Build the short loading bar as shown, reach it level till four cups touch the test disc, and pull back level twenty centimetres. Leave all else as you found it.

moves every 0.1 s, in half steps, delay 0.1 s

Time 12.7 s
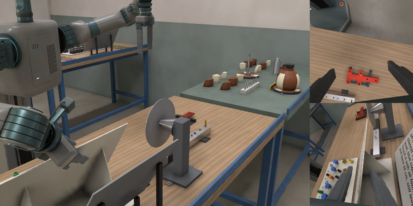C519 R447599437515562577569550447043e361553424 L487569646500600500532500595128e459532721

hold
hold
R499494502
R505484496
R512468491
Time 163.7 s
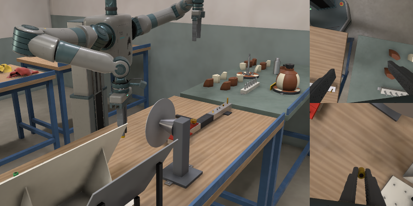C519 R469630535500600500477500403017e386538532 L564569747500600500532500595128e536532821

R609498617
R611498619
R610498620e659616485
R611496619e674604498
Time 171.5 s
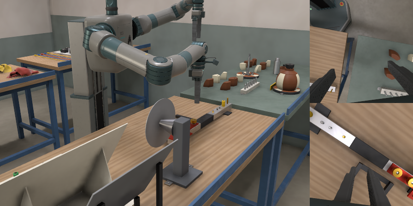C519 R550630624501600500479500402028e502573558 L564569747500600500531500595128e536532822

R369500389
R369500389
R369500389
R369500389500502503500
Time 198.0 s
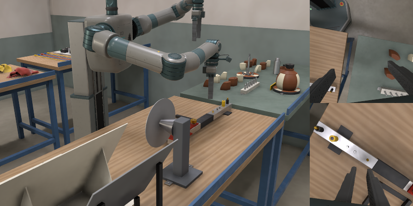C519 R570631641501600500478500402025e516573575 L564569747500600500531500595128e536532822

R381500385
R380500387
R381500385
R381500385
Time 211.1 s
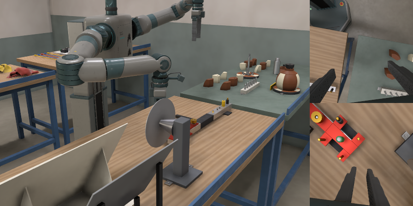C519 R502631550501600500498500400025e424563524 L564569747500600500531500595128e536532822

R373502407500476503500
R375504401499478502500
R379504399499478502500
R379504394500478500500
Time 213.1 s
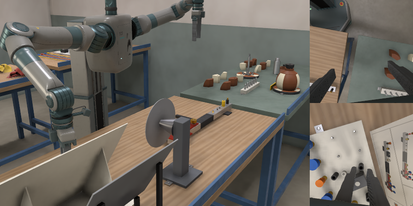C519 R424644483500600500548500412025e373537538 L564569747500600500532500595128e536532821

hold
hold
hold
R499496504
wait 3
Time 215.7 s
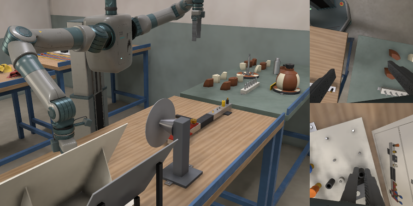C519 R424653484500600500548500412015e376540537 L564569747500600500531500595128e536532821

R502418504
R512402517
R529400534
R558422563e487486510
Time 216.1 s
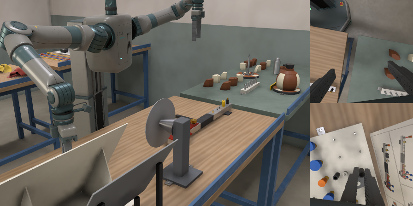C519 R426639485500600499548499412015e372536540 L564569747500600500531500595128e536532821

R583454590e500500500
R599478607503500500500
R607490613
R607492613
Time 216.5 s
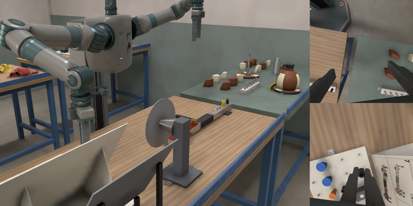C519 R440631500500600499548499412015e370534541 L564569747500600500531500595128e536532821

R608492616
R606492615
R606492615
R607494613
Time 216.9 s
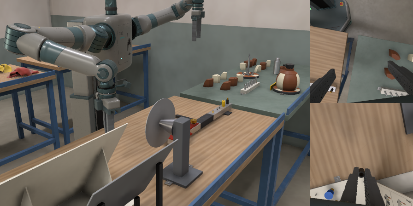C519 R459630519500600500548500412015e377537536 L564569747500600500531500595128e536532821

R606494615
R606494615500502500500
R606492615
R607492613
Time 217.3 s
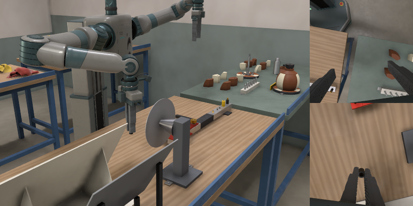C519 R477629538500600500547500412015e392546529 L564569747500600500531500595128e536532821

R607492613e638574473
R607492613
R605492614
R605492614
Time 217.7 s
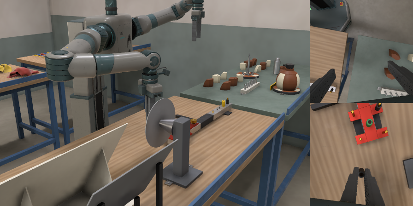C519 R496628558500600500547500412014e415559524 L564569747500600500532500595128e536532821

R603494610501500498500
R593498600
R577504583
R551514558
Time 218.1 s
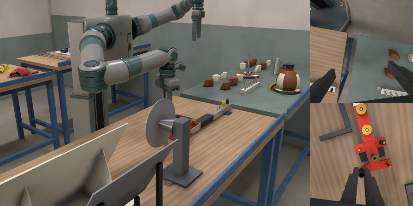C519 R514628576500600500547500412014e442569526 L564569747500600500532500595128e536532821

R529518534
R511516516
hold
R497502500
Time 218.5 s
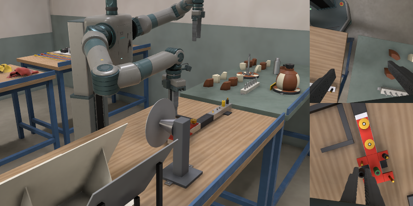C519 R519630582500600500547500412014e453574529 L564569747500600500532500595128e536532822

hold
hold
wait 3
R497500498
hold
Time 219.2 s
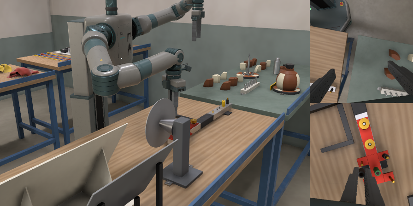C519 R519631582500600500547500412014e453574529 L564569747500600500531500595128e536532822

hold
hold
R505510504
R510520507e515506506
R511528508
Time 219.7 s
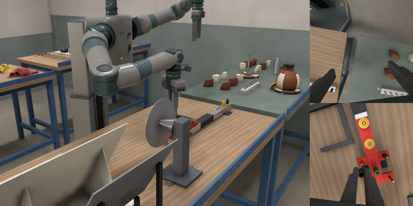C519 R519631582500600500547500412014e453574529 L564569747500600500531500595128e536532822

R508526506
R503524502
R499526502
R497532500
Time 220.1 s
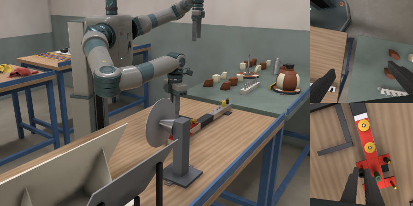C519 R521636583500600500547500412014e454576530 L564569747500600500531500595128e536532822

R497540500
R497542500
R498538499498500499500
R497524500
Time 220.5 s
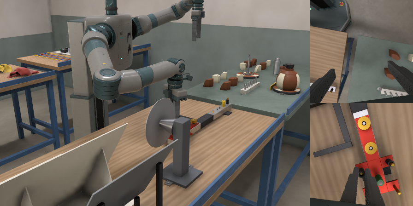C519 R521642583500600500547500412014e454579531 L564569747500600500531500595128e536532822

hold
hold
hold
R499498502500500500521
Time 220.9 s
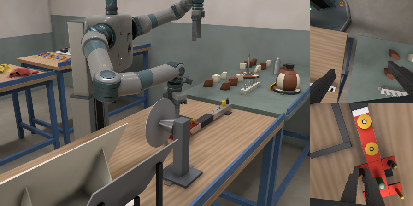C519 R521646583500600500547500412014e453580531 L564569747500600500531500595128e536532822

hold
hold
R498498499
R498496499
R498482499
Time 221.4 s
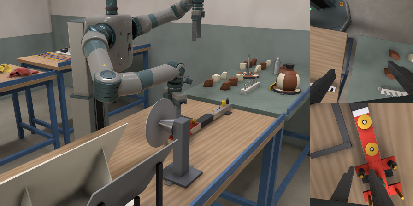C519 R521646583500600500547500412035e453580531 L564569747500600500531500595128e536532822

R497464500
R496440499
R488426493500502500490
R458432469500508500500
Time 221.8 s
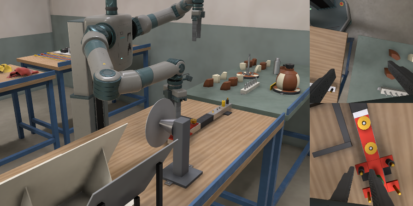C519 R521641583500600500547500412035e454578531 L564569747500600500531500595128e536532822

R423452442500514500500
R393476417500518500500
R377492407502520501500
R371500403502520501500
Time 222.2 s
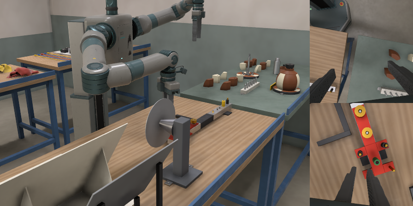C519 R511632575501600500541499409025e441571526 L564570747500600500532500595128e536532822

R372502404502520501500
R372502404499520502500
R372502404499522502500
R372502404499522502500
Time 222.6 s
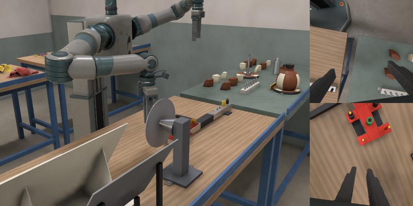C519 R489632558500600500530500404025e410559525 L564569747500600500531500595128e536532822

R371502403500522500500e362410544
R371502403500522500500
R371502403500522500500
R372504404500522500500
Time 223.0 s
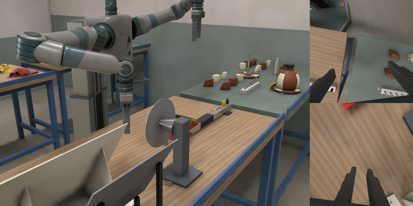C519 R467633541500600500517500401025e385542532 L564569747500600500531500595128e536532821

R372504404500520500500
R372502404499520502500e428448553
R371502403497520500500e437460550
R372502404497522500500e446470545
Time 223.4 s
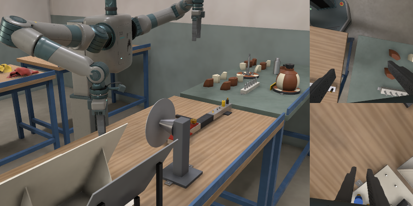C519 R445634524500600501504501400025e370530542 L564569747500600500531500595128e536532821

R371502403498522499500e457478538
R372502404500522500500e464486531
R375506406499520502500e473496522
R395524421499516502500
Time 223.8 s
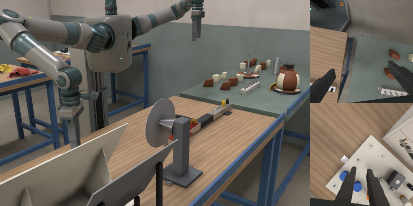C519 R423635507501600501491501400025e361526549 L564569747500600500531500595128e536532821

R420542440499512502500
R451548466499508502500
R476542485
R492526497
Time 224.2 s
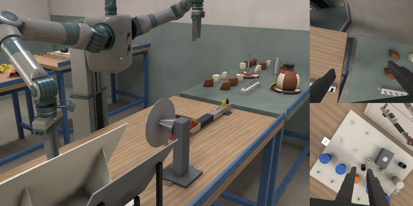C519 R408641495500600501483501401025e360528549 L564569747500600500531500595128e536532821

hold
hold
hold
hold
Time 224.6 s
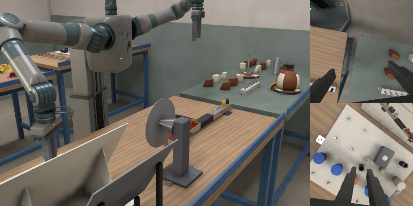C519 R407644495500600500482500402025e361529548 L564569747500600500532500595128e537532821

hold
hold
R500496503
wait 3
R499514502
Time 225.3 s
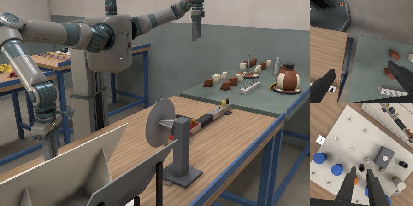C519 R407644495500600500482500402025e361529548 L564569747500600500531500595128e536532821

R497528500
R497542500
R496544502
R497538500498500499500
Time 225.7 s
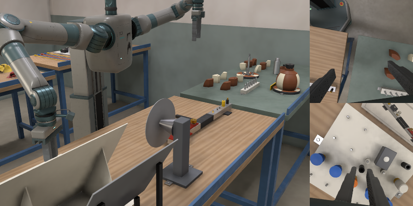C519 R407648495500600500482500402025e362531547 L564569747500600500531500595128e536532821

R498528503e506516492
R499516502
hold
hold
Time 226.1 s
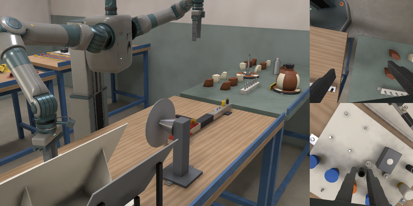C519 R407654495500600500482500402025e364533545 L564569747500600500532500595128e536532821

hold
R499498502500500500474
hold
hold
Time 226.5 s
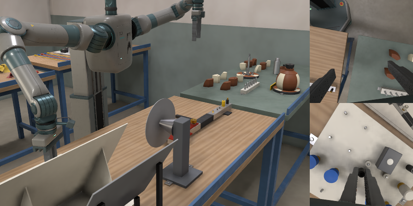C519 R407654495500600500482500402015e364533545 L564569747500600500531500595128e536532821

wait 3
R499482502
R499464502
R498438503
R501420506
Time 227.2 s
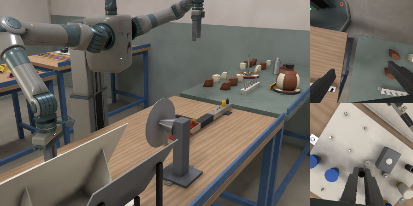C519 R407652495500600500482500402015e363532546 L564569747500600500531500595128e537532821

R512404511500502500500e478466526
R532400521500504500500e483468522
R567420538500508500500e500478507
R600450557500512500500e518490489
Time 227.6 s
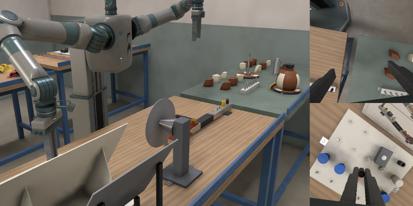C519 R409637496500600499481499402015e359526550 L564569747500600500531500595128e537532821

R623476570501514498500e533506472
R632490574501516498500
R634494575501516498500
R632494574501516498500
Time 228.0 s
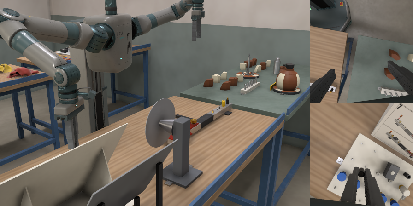C519 R428631506500600499474499403015e363526547 L564569747500600500531500595128e537532821

R631492576501516498500
R631492576501516498500
R631492576500516500500
R632494574500516500500
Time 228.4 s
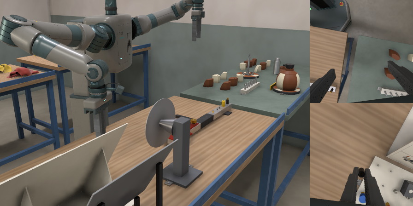C519 R451630519500600500465500407015e374532539 L564569747500600500532500595128e536532821

R634494575500516500500
R634494575501516498500
R632492574501514498500
R632492574500514500500
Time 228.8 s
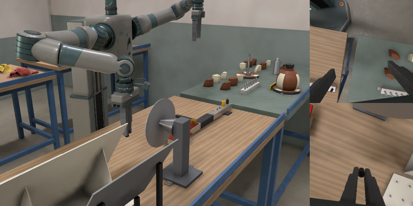C519 R474629531500600500456500410015e391545530 L564569747500600500531500595128e536532821

R632492574498516499500
R631492576498516499500e654584485
R631492576498516499500e652570494
R628494573500514500500
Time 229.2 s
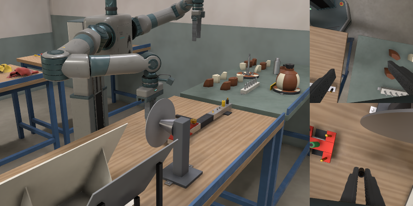C519 R497628544500600500448500415015e414561524 L564569747500600500532500595128e536532821

R614498565500512500500
R595504554500510500500
R562512537500508497500
R536518522
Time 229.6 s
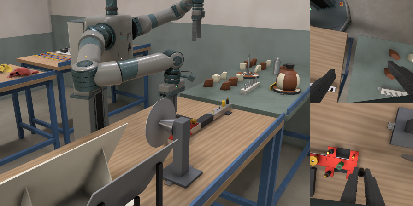C519 R518628555499600500441500419015e439570526 L564569747500600500532500595128e536532821

R513514510
R502508504
hold
hold
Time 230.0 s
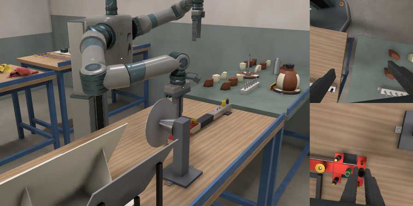C519 R523630558500600500439500420015e443573527 L564569747500600500532500595128e536532822

hold
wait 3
R496498499
hold
hold
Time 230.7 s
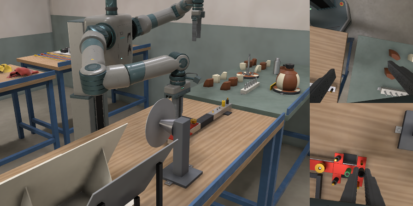C519 R522631558501600500440500420015e443573527 L564569747500600500531500595128e536532822

hold
R505510496
R512522494
R513530492
R509528494
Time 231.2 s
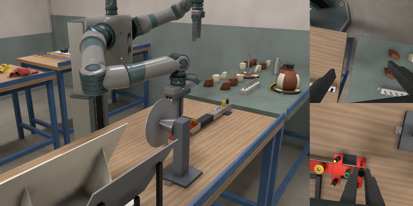C519 R523632557501600500440500420015e444573527 L564569747500600500531500595128e536532822

R504526498
R500524500
R497532500
R497540500
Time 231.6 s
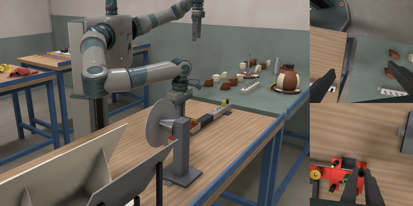C519 R525637556500600500440500420015e444575528 L564569747500600500532500595128e536532822

R499544502
R499536502
R497522500
R497510500
